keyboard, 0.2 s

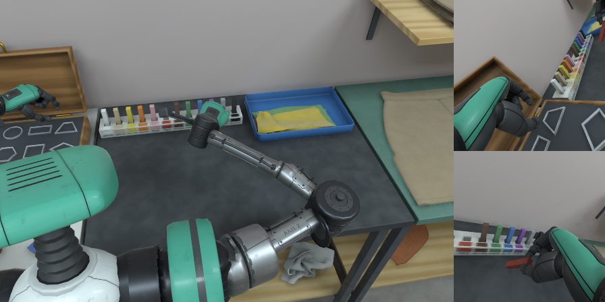R -57 696 786, -14 90 41, 36 -34 87, 2, tips 16 35 125, 15 61 125, 7 43 68, -10 41 60, -21 40 55. L -498 666 801, 29 88 37, -55 47 -69, 12, tips 15 -28 125, 16 -67 126, 6 -43 74, -10 -40 66, -22 -39 59. Base. Camera 1593, 1 72 70, 100 -1 0

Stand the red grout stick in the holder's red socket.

R> a7 r4 w2 i1 q6 l4 x2 L> x1
